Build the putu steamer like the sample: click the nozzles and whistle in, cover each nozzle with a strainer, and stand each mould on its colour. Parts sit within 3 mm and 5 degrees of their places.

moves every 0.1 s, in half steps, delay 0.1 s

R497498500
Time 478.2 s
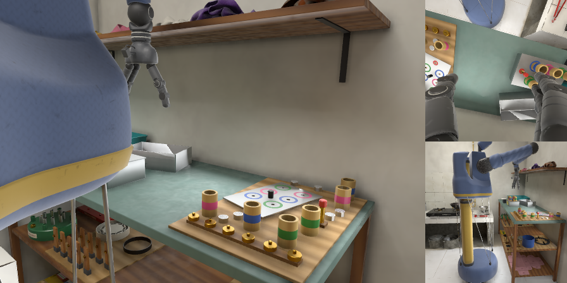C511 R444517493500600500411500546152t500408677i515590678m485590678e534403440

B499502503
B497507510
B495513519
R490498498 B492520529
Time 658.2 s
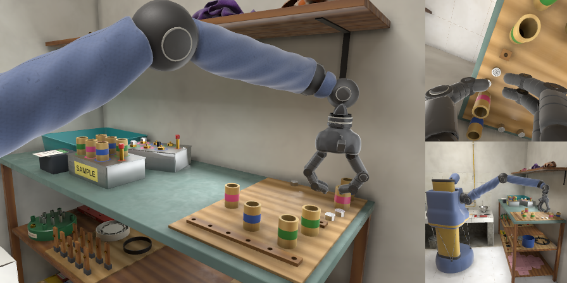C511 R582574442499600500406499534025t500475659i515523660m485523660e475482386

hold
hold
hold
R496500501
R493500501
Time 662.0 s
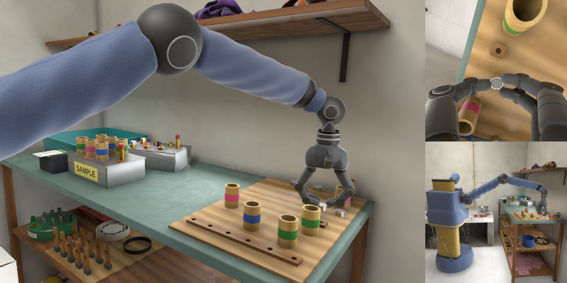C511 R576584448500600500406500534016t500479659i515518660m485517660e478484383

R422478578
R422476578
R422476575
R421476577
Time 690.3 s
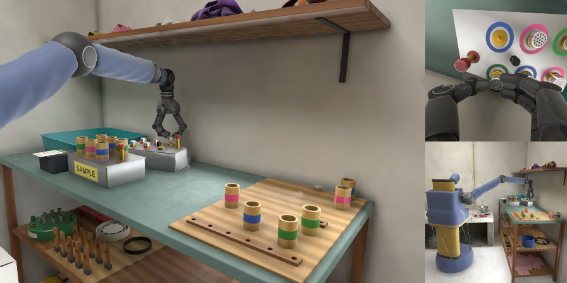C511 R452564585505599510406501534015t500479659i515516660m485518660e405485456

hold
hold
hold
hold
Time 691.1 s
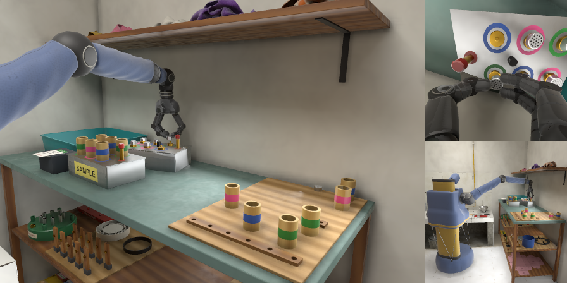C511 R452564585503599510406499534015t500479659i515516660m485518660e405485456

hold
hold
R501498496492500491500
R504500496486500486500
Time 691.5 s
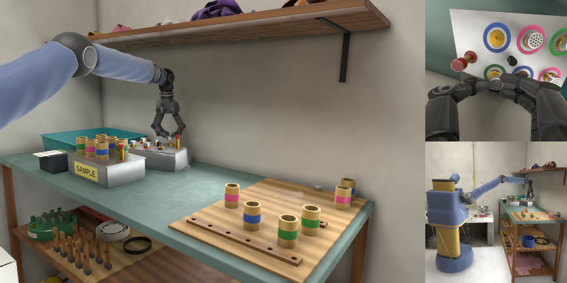C511 R452564585504599510406500534015t500479659i515516660m485518660e405485456

R500506500489500489500
R500510497
R500512494
R499512496
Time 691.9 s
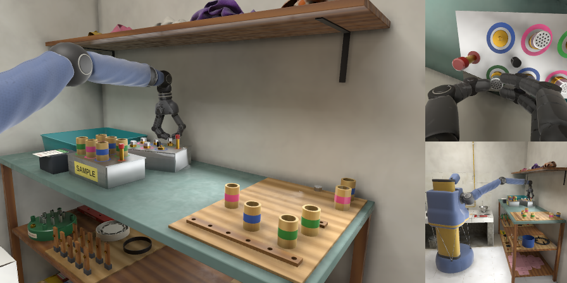C511 R453566585510599503406508534015t500479659i515516660m485518660e399491461

R497510497
R497508497
R499502496
hold
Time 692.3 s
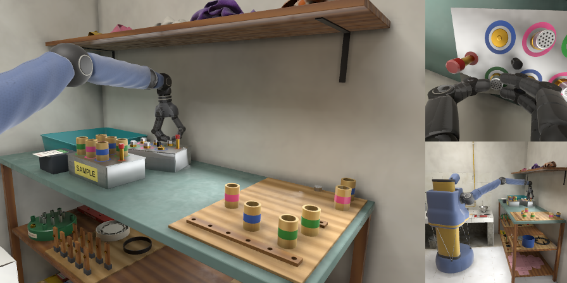C511 R453569586510599503406508534015t500479659i515516659m485518660e399492461

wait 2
R499496496
Rt500501500m500499500
R499494496t500499500i500501500m500501500
R499490496t500497500i500502500m500502500
R500476494t500496500i500504500m500504500
R507456490t500496500i500505500m500505500
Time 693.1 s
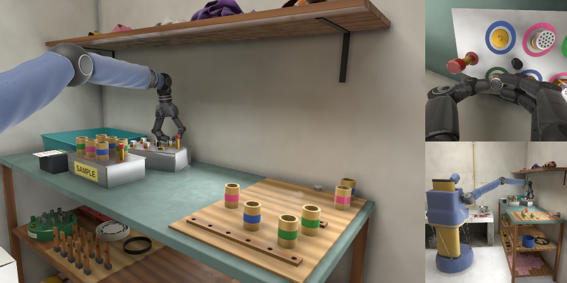C511 R453569585510599503406508534015t500479659i515516659m485518660e400491461

R530442476501504499500i500505500
R556438460503508500500t500499500e530486482
R577450447503510500500e543480475
R587466441503512500500t500501500e548486475
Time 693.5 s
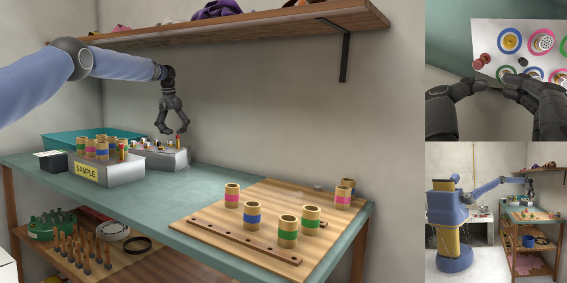C511 R459558581510599504407508536025t500475659i515522660m485523660e402486458

R591486439503512500500
R591500439503512500500i500501501
R591506439503512500500
R591508439503512500500
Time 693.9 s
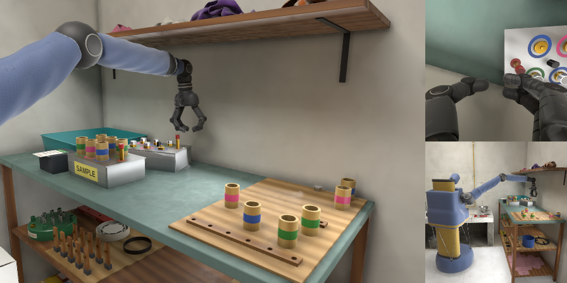C511 R479555569510599506411506544024t500476659i515522660m485523660e412479450

R593510438503512497500
R591510439503512497500
R589510439503512497500
R593510438501512499500
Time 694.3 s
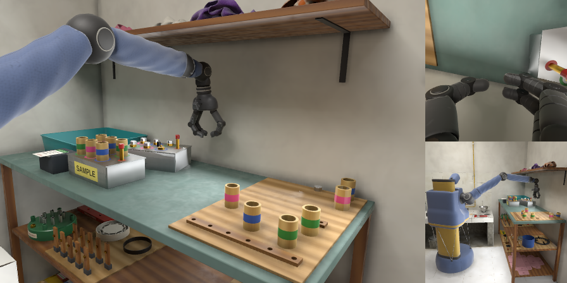C511 R498558557511599507415505552025t500476659i515523660m485523660e423476442

R591510439503512500500
R591512439504512499500
R593510438503512497500
R591508439503512497500
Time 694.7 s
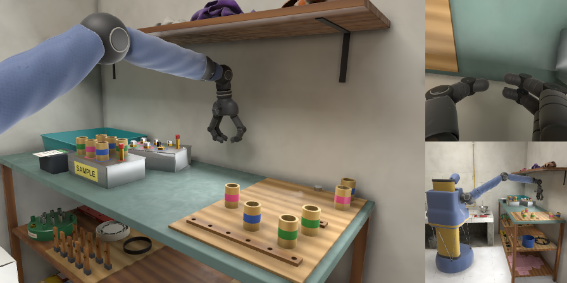C511 R519561545511599509420504560025t500476659i515523660m485523660e434477435

R591510439501512499500
R591512439501512499500
R591512439503512497500
R590510438503512497500
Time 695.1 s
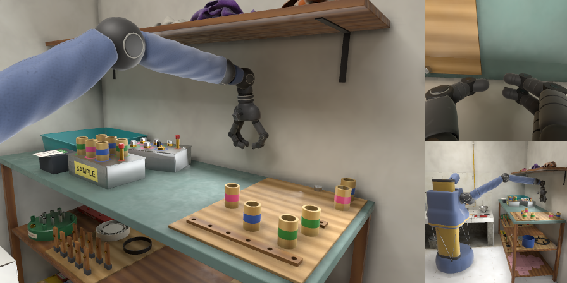C511 R539564532512599509425503567025t500476659i515523660m485523660e444481430

R589508439503512497500
R591510439503512497500
R591512439503512497500
R591512439503512497500e551568490
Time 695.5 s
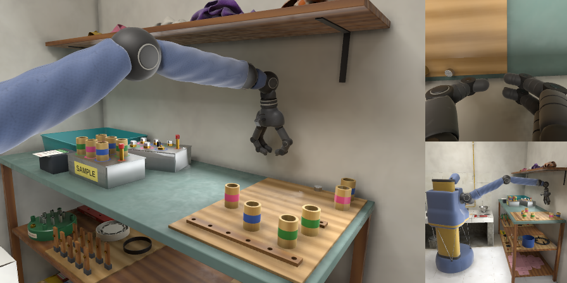C511 R559567520514598510432502573025t500476659i515523660m485523660e454488425

R591512439503512497500
R590510438503512497500
R586510442503510497500
R579510446503510497500
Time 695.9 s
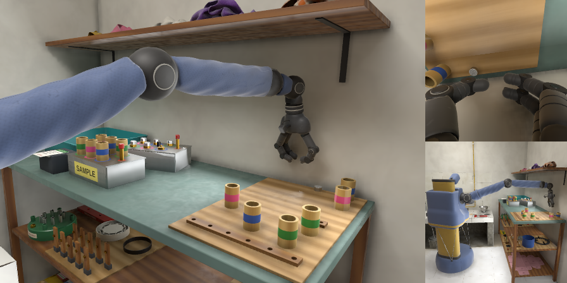C511 R579570507515598511438501579025t500476659i515523660m485523660e464499421

R559508457503508497500
R536504468500506497500
R512498483
hold
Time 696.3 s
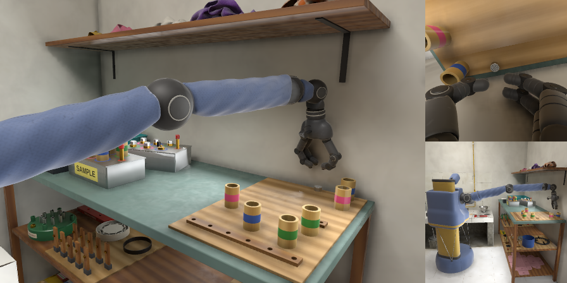C511 R593573499517598512443500582025t500476659i515523660m485523660e472515420

hold
hold
R490512493
R489532494
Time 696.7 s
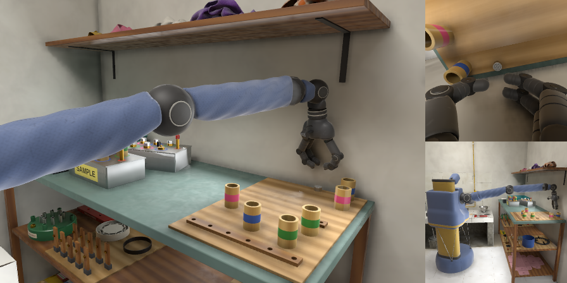C511 R594573499517598511443501582025t500476659i515523660m485523660e473517420

R489552494
R492564494
R494562494
R496548496
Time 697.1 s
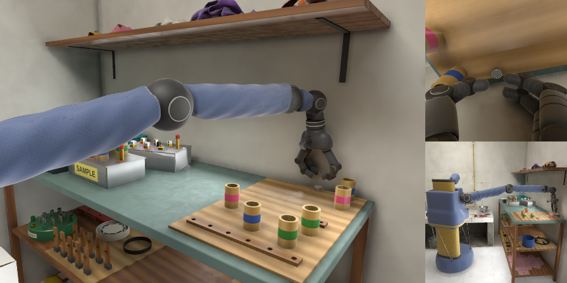C511 R593583498517598511443501582025t500476659i515523660m485523660e472514419

R496528496
R496512496
R494502494
hold
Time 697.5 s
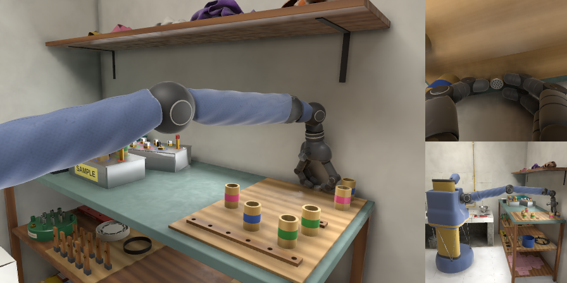C511 R593591499518598511443501582025t500476659i515523660m485523660e473516419

R494496497
Rt500504500i500495500m500496500
Rt500505500m500495500
R494498494i500494500m500495500
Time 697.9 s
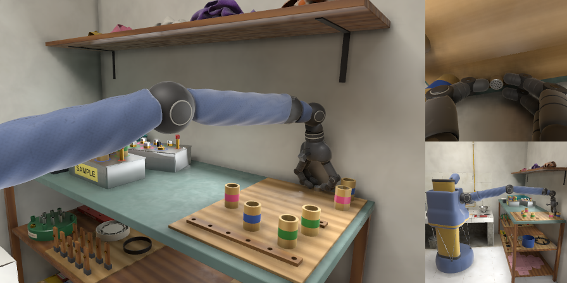C511 R593591499518598511443501582023t500476659i515522661m485523660e473516419

Rt500504500i500494500m500495500
Rt500498500i500494500m500500499
Rt500499499i500499499m500498499
Rt500502498i500498498m500497498
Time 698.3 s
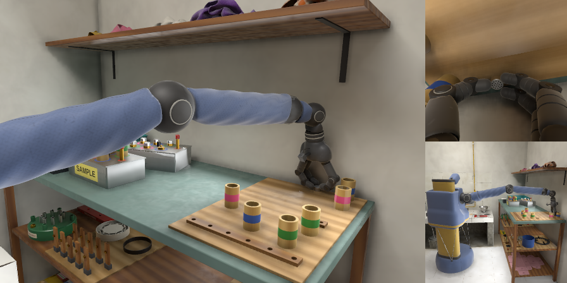C511 R593591498518598511443501582016t500479660i515517661m485519661e473515419

Rt500504498
Rt500503499
hold
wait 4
R494490497
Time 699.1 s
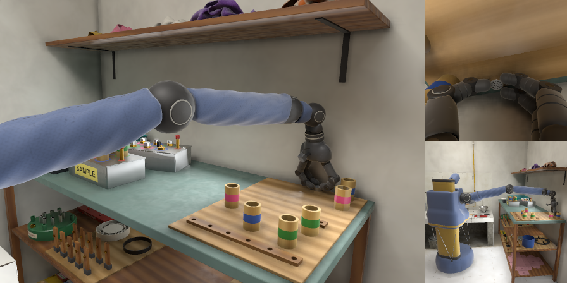C511 R593591498518598511443501582016t500479659i515516660m485519660e473515419

R494478497t500502499i500499499
R489458500503498500500
R476446504503494500500
R447450518500482500500
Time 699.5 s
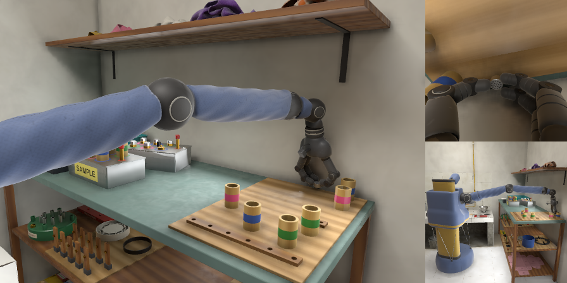C511 R592586499517598512442500582015t500479659i515516660m485519660e473514418

R420464530500472500500t500501499
R406474538500466500500
R402476539500464500500t500502499i500499500m500497499
R402478542500464500500t500503499
